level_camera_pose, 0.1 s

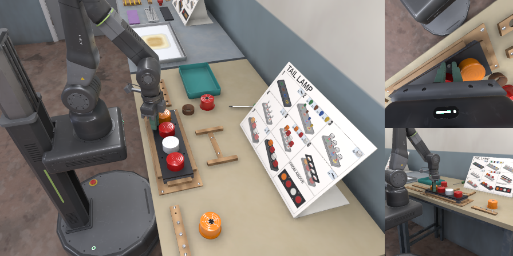R -140 711 770, 0 100 0, 24 0 97, 15. Base. Camera 760, 0 69 73, 100 0 0
R465678443500600500524500597015 B500500500

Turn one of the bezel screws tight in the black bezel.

R465678442501600500476500597015
